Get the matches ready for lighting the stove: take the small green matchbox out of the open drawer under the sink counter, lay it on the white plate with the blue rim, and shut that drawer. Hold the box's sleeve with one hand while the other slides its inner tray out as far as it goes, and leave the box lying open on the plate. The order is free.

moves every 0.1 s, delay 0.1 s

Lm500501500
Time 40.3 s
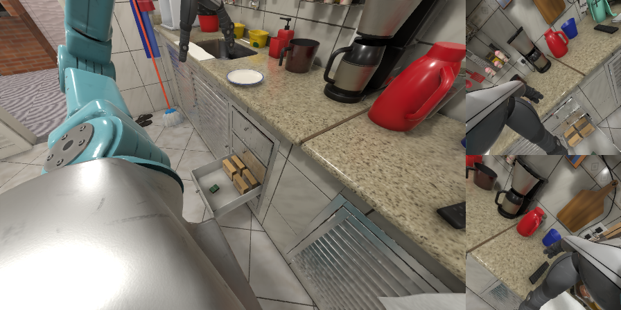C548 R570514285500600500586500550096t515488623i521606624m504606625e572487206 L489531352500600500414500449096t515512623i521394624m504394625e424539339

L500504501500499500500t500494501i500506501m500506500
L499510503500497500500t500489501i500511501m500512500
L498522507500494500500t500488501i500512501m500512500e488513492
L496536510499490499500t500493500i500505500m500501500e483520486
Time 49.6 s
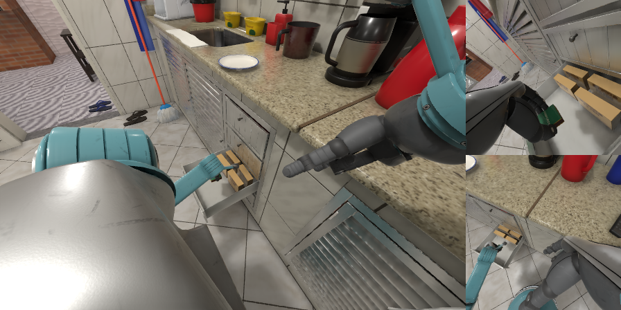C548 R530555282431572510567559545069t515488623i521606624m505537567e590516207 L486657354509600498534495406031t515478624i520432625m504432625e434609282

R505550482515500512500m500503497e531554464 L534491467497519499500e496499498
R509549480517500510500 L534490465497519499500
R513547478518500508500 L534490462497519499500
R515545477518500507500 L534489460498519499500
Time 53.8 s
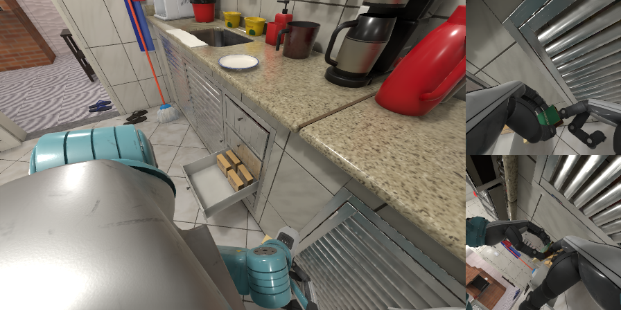C548 R532638260413493549549499587070t515488623i521606624m505540564e581594171 L539634273509599494444500417031t515478624i521432625m504431626e456615271

R520500487
R526500482
R530500480 L499501502
R534500477 L497502506
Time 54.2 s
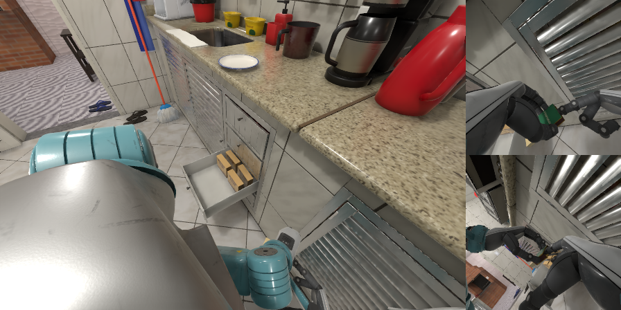C548 R540638255412493548548499588070t515488623i521606624m505540564e584589167 L539634273509599494444500417031t517478624i521432625m504432625e456615271

R537500475 L494504513t499484496m501504498
R535499476 L488509525
R530499479 L483512537
R521500485 L479515545501499501500e471492532
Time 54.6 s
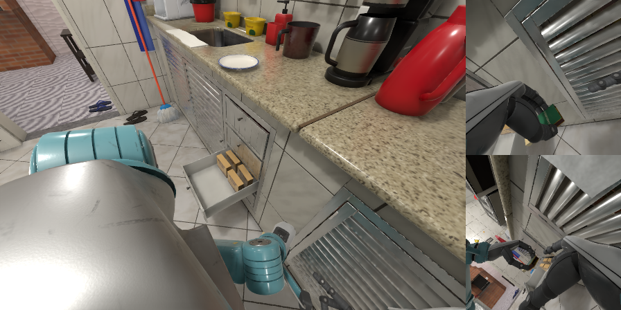C548 R555638245413493548548499588070t515488623i521606624m505540564e587585162 L536637281509599494444500417031t516478624i521432625m504432625e448614278

R513500491 L478516549e469488534
R506500496 L477515551501499500500e468484534
L476512551501499500500e468481533
L474507550e469478532
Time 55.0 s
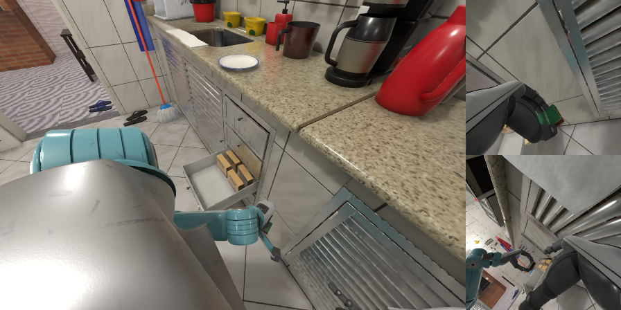C548 R560638241412493548548499588070t515488623i521606624m505540564e588584161 L526643302508600495445501416031t515478624i521432625m504431625e435608292

L473502550500499501500e470475531
L471496550e470470531
L470491549501499500500e470465529
L469484546
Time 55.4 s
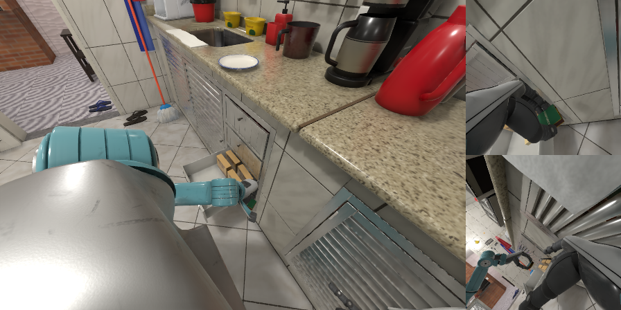C548 R560638241412493548548499588070t515488623i521606624m505540564e588584161 L515643323507600495446500416031t515478624i521432625m504431625e422595305

L469479543
L469475541
L470472540
L471469539
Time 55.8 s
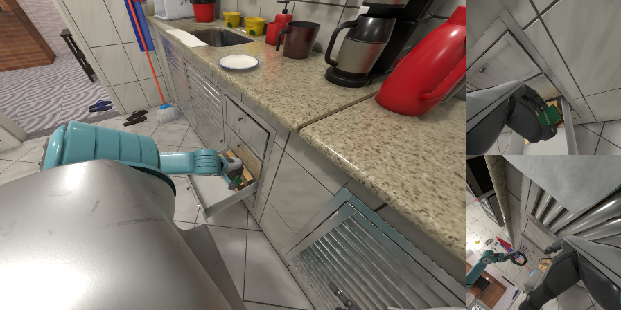C548 R560638241412493548548499588070t515488623i521606624m505540564e588584162 L502634341508600496446501416031t515478624i521432625m504431625e411578313

L471468539
L472465537
L474461535500499501500
L477457533500498501500
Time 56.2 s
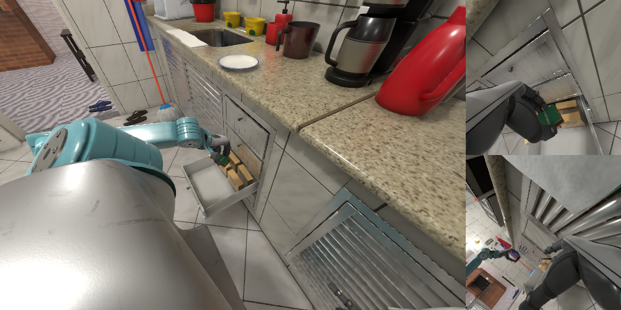C548 R560638241412493548548499588070t515488623i521606624m505540564e588584162 L490620357508600496446501416031t515478624i521432625m504431625e404566312

L480455530500498501500
L483452526500497501500
L487449522500497501500
L490446518500497501500
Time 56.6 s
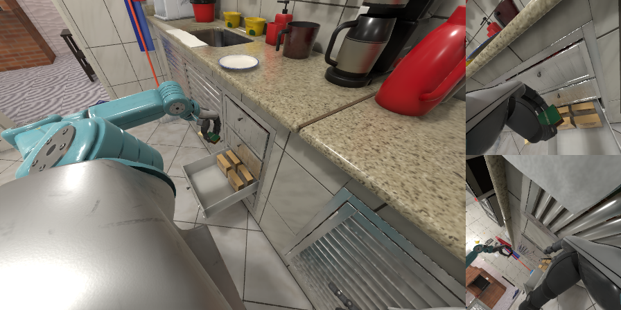C548 R560638241413493548548499588070t515488623i521606624m505540564e588584162 L482600369507600496449500414031t515478624i521432625m504431625e404561314

L493445515500496501500
L496444512500496502500e509485521
L498444510500496502500e512481524
L500444510500496501500
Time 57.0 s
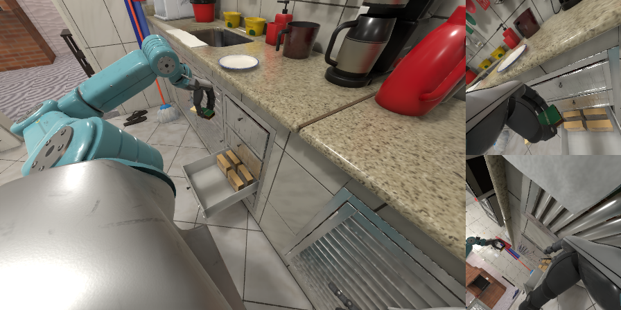C548 R560638241413493548548499588070t515488623i521606624m505540564e588584161 L479577375505600496454499411031t515478624i521432625m504431625e407555322

L503444513499495501500
L507447520500494501500
L512453527500494501500
L519462535500494500500
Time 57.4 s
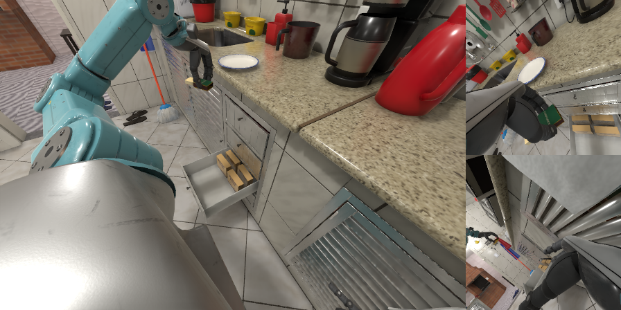C548 R560638241413493548548499588070t515488623i521606624m505540564e588584161 L481554382505600496461498408031t515478624i521432625m504431625e418546335

L524472542501493500500
L527483546502493500500
L529491548502494499500
L530496550502494499500
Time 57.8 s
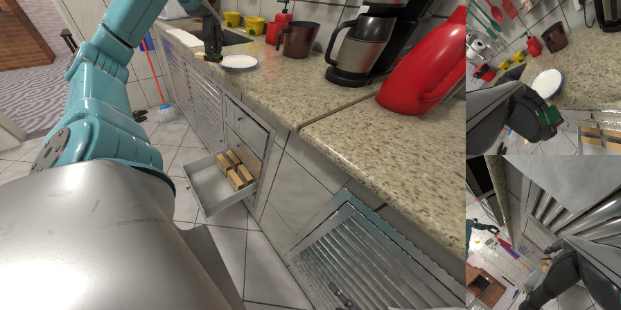C548 R560638241413493548548499588070t515488623i521606624m505540564e588584161 L491543399505600496469498405031t515478624i521432625m504431625e434535345

L530498550502493499500t502485497
L530499550503494499500
Re499500500 L529501549503494498500e552483509
L526511541502495499500
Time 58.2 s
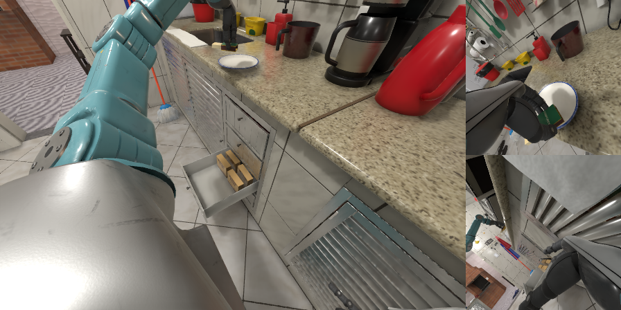C548 R560638241413493548548499588070t515488623i521606624m505540564e588584161 L504541420508600498477499403031t516478624i521432625m504432625e454526350

L523523530502496500500
L515524519
L507519510
L502510504
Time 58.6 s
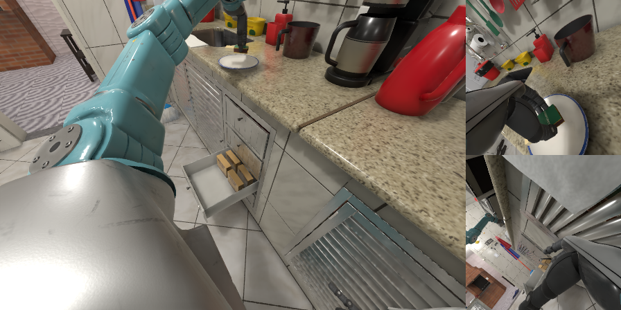C548 R560638241413493548548499588070t515488623i521606624m505540564e588584161 L512549430508600499482500402031t516478624i521432625m504432625e465527351

hold
hold
hold
hold
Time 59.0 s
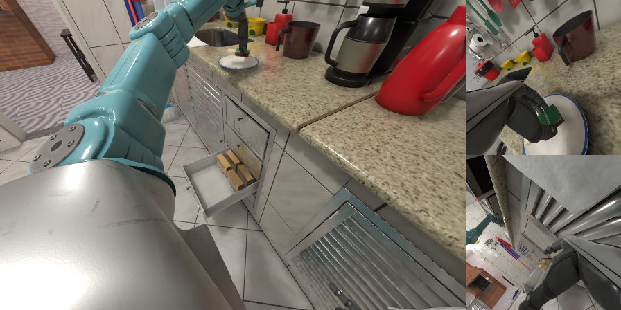C548 R560638241413493548548499588070t515488623i521606624m505540564e588584161 L513551431508600500482501402031t516478624i521432625m504432625e464527351

L499506503500500499500
L499513506
L500518507
L501518505
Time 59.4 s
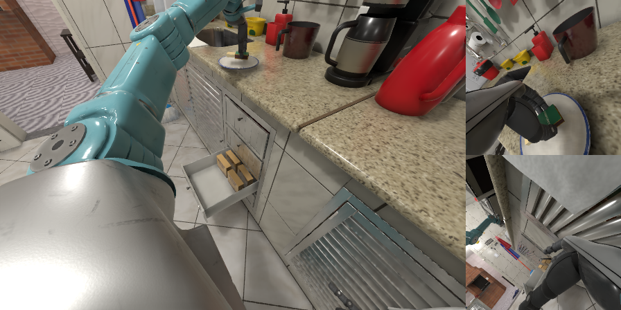C548 R560638241413493548548499588070t515488623i521606624m505540564e588584161 L513555433509600499482501402031t516478624i521432625m504432625e465529351

L500514503
L499509502
L500505500e497497500
Le497497499
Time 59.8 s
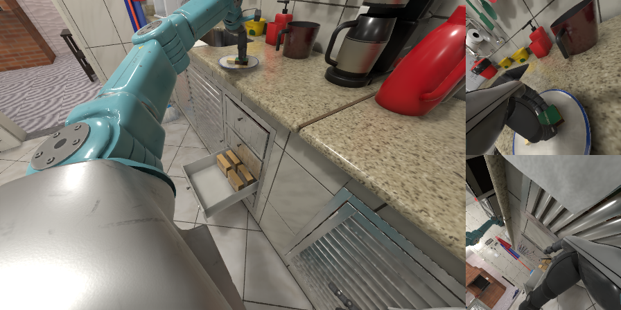C548 R560638241412493548548499588070t515488623i521606624m505540564e588584161 L513560434509600500482501402031t516478624i521432625m504432625e464530352

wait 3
Lt500492499i500505499m500503500
Lt499500500i500501500m500501500
Lt500501500i500499500m500499500
Lt500501500i500498500m500498500
Lt500502500i500498500m500497500
Lt500503500i500497500m500497500
Lt500508500i500491500m500491500
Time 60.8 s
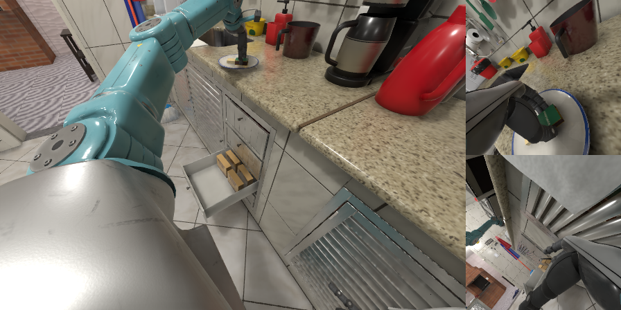C548 R560638241412493548548499588070t515488623i521606624m505540564e588584161 L513560433509600500482501402037t515481624i521430625m504429626e463529352

Lt500508500i500489500m500490500
Lm500492500
hold
hold
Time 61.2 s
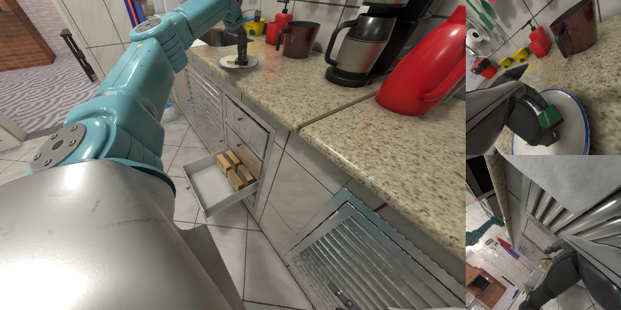C548 R560638241412493548548499588070t515488623i521606624m505540564e588584161 L513560433509600500482501402055t515489624i521419625m504418626e463529352

Li500499500
L499496500
L499490499
L497479498
L494467495
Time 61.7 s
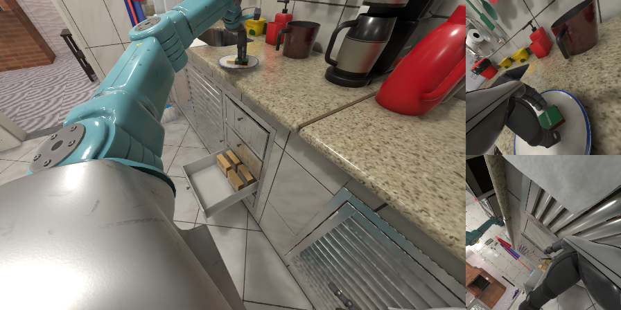C548 R560638241412493548548499588070t515488623i521606624m505540564e588584161 L512557433509600500482501402056t515489624i521418625m504418626e464527351

L484464488500498500500
L472472476499494499500
L461484468498491497500
L458494463498489497500
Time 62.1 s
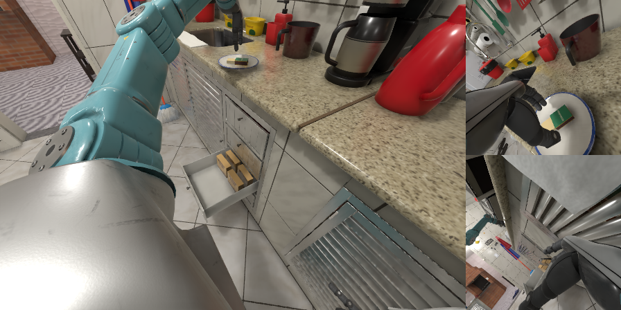C548 R560638241412493548548499588070t515488623i521606624m505540564e588584161 L504544426511599500487501401056t515489624i521418625m504418626e451527350

L457501462498489497500
L458505461498489497500
L460511461498490497500
L463519461498490498500e462529481
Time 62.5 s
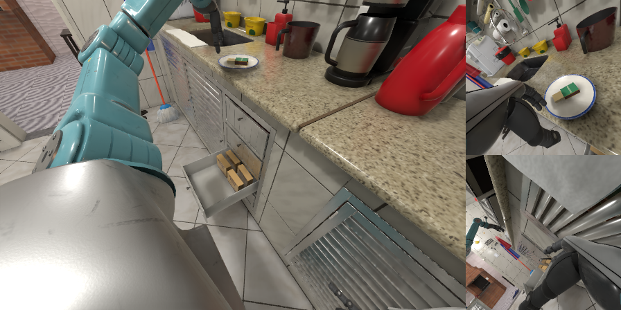C548 R560638241412493548548499588070t515488623i521606624m505540564e588584161 L486544410516599501503500400056t515489624i521418625m504418626e431538344

L468529462498491498500e462528478
L474537465498492499500
L482545469498493500500
L488549473499495500500
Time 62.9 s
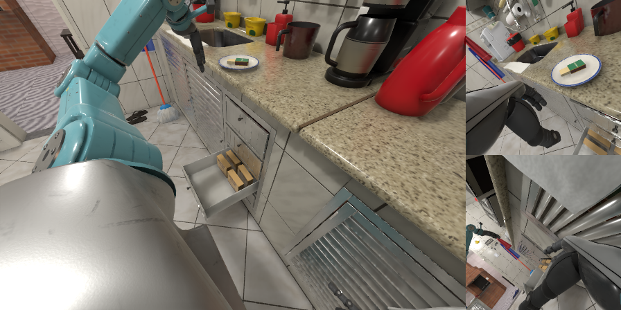C548 R560638241412493548548499588070t515488623i521606624m505540564e588584161 L474557395518598502516499401056t515489624i521418625m504418626e417550334

L491552475499496500500
L494553476499496500500e479516473
L495553477500496500500
L494552477500496500500
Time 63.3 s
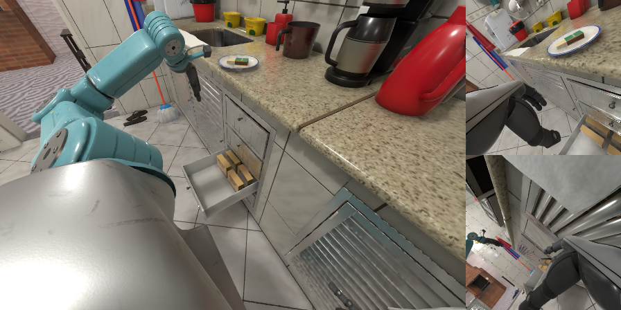C548 R560638241412493548548499588070t515488623i521606624m505540564e588584161 L471579385517598503522499403056t515489624i521418625m504418626e408558322

L494552478500496499500
L494552478500496499500
L494551477500496500500e490510477
L494551476500496500500e492508479
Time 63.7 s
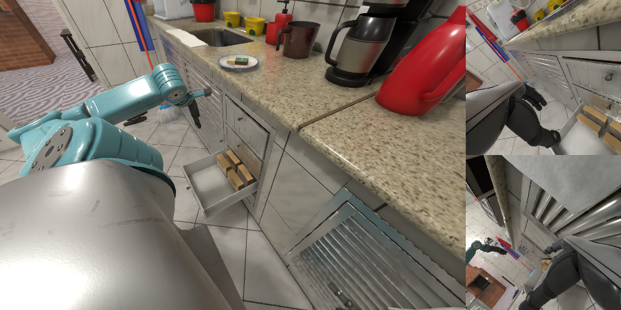C548 R560638241412493548548499588070t515488623i521606624m505540564e588584161 L468601376518598505528499404056t515489624i521418625m504418626e403563312

L492551475500496500500e492508478
L491550474500496499500e494512476
L489549473500496499500e495513474
L488547471501495499500e496515471
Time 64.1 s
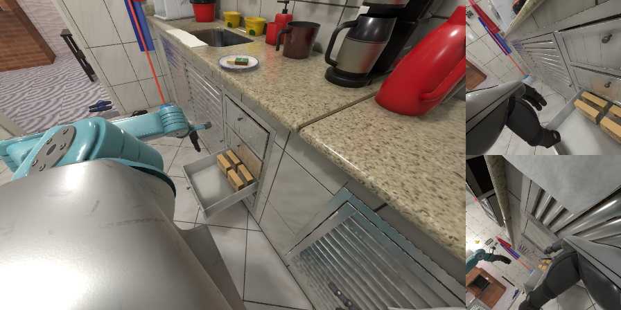C548 R560638241412493548548499588070t515488623i521606624m505540564e588584161 L465622365518598506534500406056t515489624i521418625m504418626e400568302

L486546469501495499500e497516467
L486545468500495499500e498516465
L484543467500495499500e500515462
L483542466501495498500e502514458
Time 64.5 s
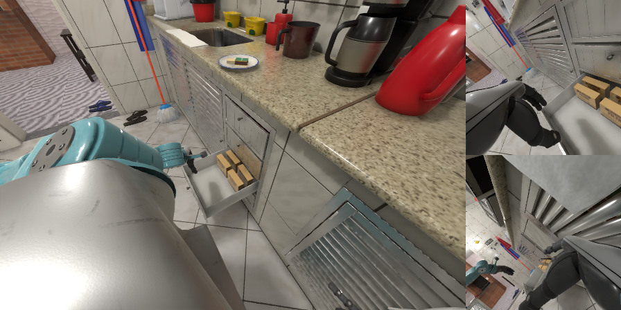C548 R560638241413493548548499588070t515488623i521606624m505540564e588584161 L459641352519598508541500409056t515489624i521418625m504418626e399575287

L482542466501495498500e504512458
L482542466501495498500e507512458
L485545470501495499500e511515465
L490550478500496499500
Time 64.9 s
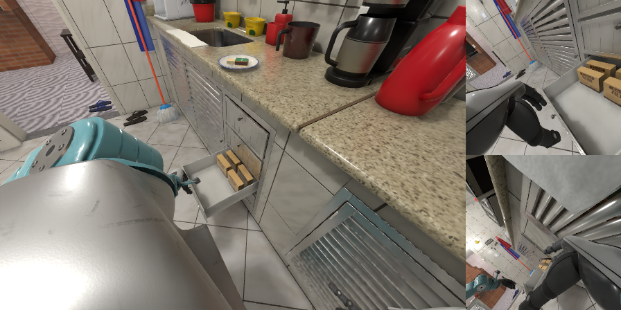C548 R560638241412493548548499588070t515488623i521606624m505540564e588584161 L452659338521597511547500412056t515489624i521418625m504418626e402580270

L497553488
L503553497500499500500e524531497
L512541505e523528506
L519523511500500499500e519522510
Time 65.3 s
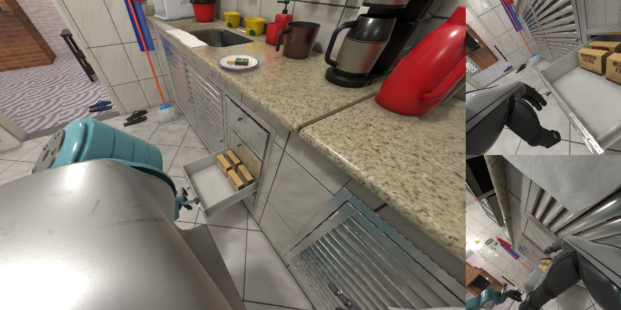C548 R560638241413493548548500588070t515488623i521606624m505540564e588584161 L451681334521597512550500413056t515489624i521418625m504418626e411592267

L527508516501500497500e517518511
L533502520503500495500e518517512
L540500523505500493500e520518512
L544500525505500491500e523519513
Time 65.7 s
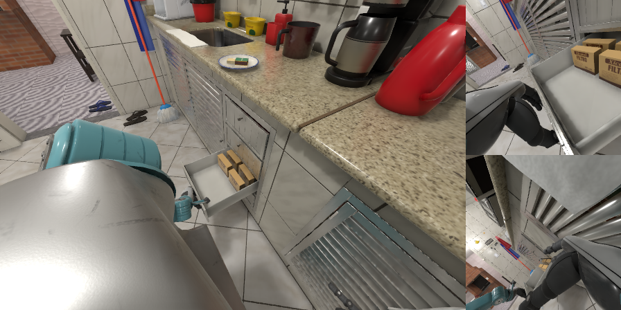C548 R560638241412493548548499588070t515488623i521606624m505540564e588584161 L463685341526595515550500413056t515489624i520418625m504418626e420600272

L545500526505500490500e525518512
L544499526506501490500i502500501e527517512
L544499525506501490500e529516512
L544500525506500490500e530516512
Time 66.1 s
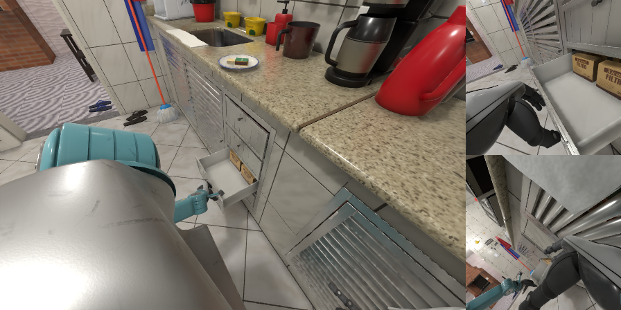C548 R560638241412493548548499588070t515488623i521606624m505540564e588584161 L482685352538590522550500413057t515489624i520417626m504418626e431608277

L544500525506500490500i502501500e533515512
L544500525506500490500e531512518
L544500525506500490500e531508522
L543501525506501491500e534508520
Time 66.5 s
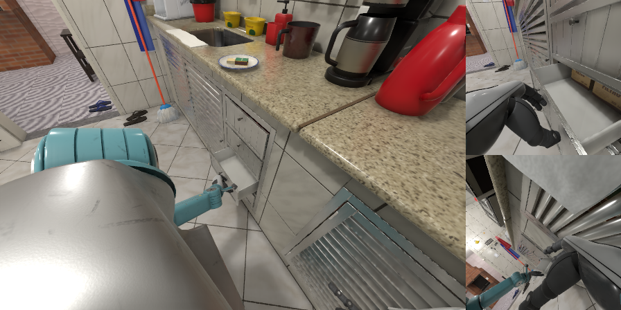C548 R560638241412493548548499588070t515488623i521606624m505540564e588584161 L501685362551581529550500414056t515489624i521418626m504418626e444613284

L540501523505501492500e536507515
L536500520504500493500i502500499e534505513
L528500516503500495500e528502512
L519500511
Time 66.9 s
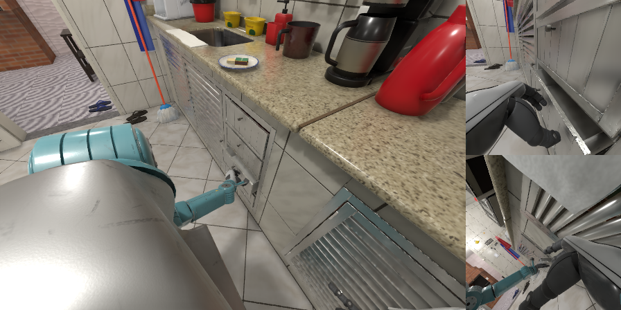C548 R560638241413493548548499588070t515488623i521606624m505540564e588584161 L517685372560573534550500413056t515489624i522418625m504418626e458615290

L513500507
L510500506
L507500504i500500501
hold
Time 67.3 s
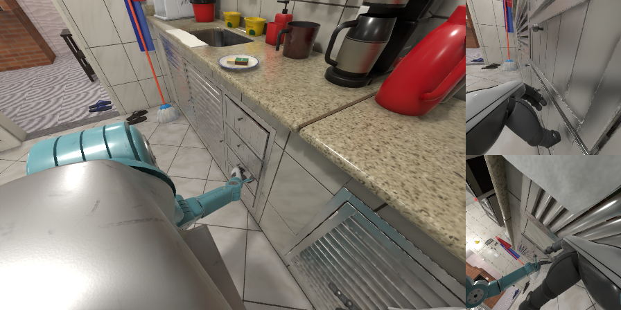C548 R560638241412493548548499588070t515488623i521606624m505540564e588584161 L522685375560572536551500414056t515489624i521419624m504418626e462615292

hold
L501499499i502498501
L495496496i503497501
L483492490
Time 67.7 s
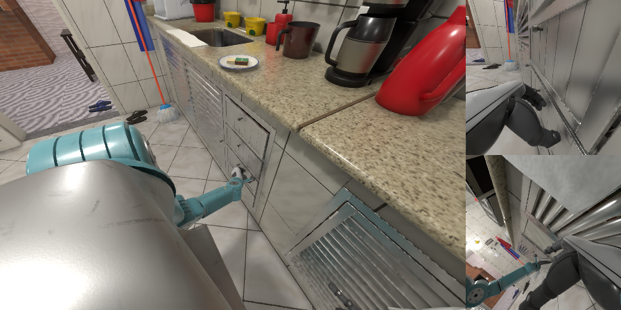C548 R560638241412493548548499588070t515488623i521606624m505540564e588584161 L521684374560572535551500414056t515489624i520418626m504418626e461615291

L470490483
L461488478i499501500
L458486476e453490478
L460487477
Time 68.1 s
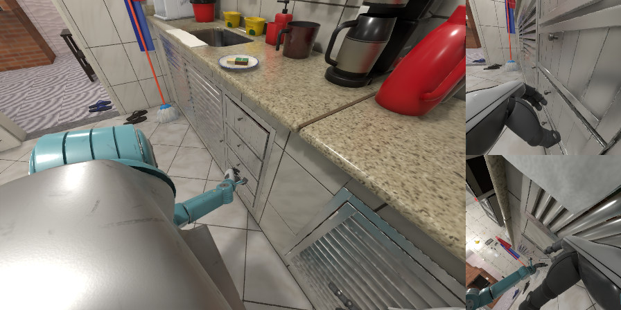C548 R560638241412493548548499588070t515488623i521606624m505540564e588584161 L509680367560572535550500413057t515489624i522417626m504418626e444613282

L465488480
L475491486
L484495491
L493498496
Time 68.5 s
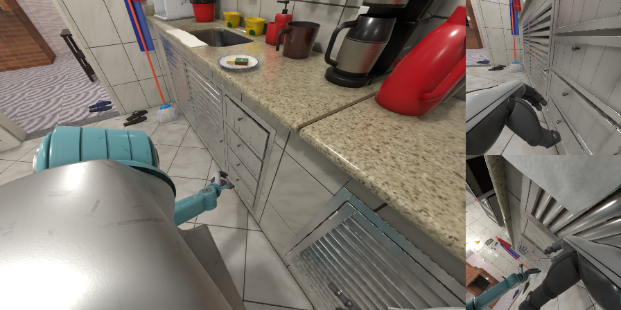C548 R560638241412493548548499588070t515488623i521606624m505540564e588584161 L496675360560572535550500413057t515489624i521417626m504418626e433609276

hold
hold
hold
L500500500
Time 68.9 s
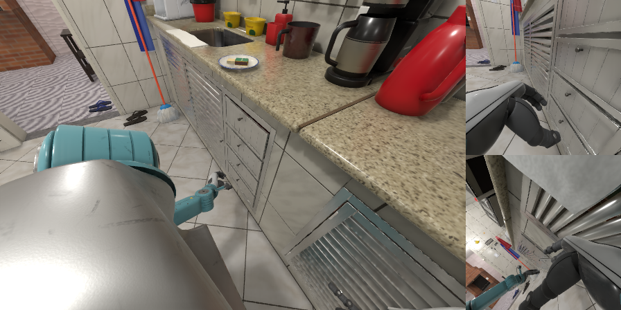C548 R560638241412493548548499588070t515488623i521606624m505540564e588584161 L495675359560572535550500413057t515489624i521417626m504418626e433608276

hold
hold
hold
hold
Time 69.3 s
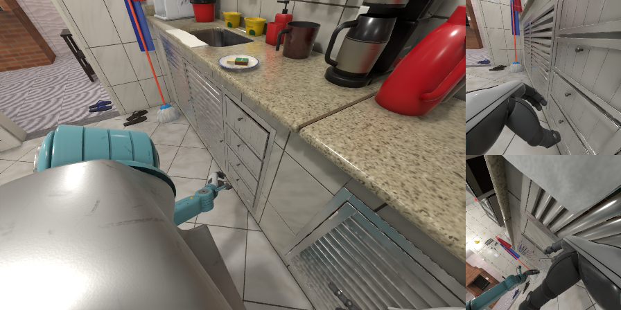C548 R560638241412493548548499588070t515488623i521606624m505540564e588584161 L495675359560572535550500413057t515489624i521417626m504418626e433608276

hold
hold
hold
hold
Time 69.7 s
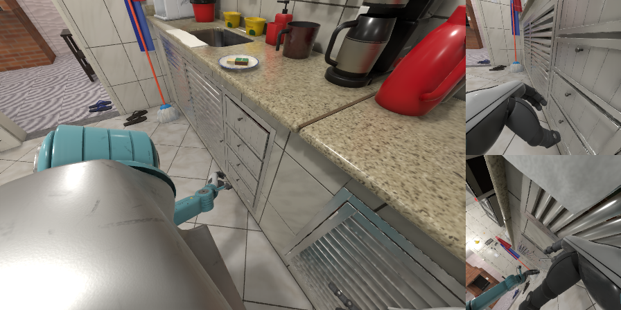C548 R560638241413493548548499588070t515488623i521606624m505540564e588584161 L495675359560572535550500413057t515489624i521417626m504418626e433608276

done
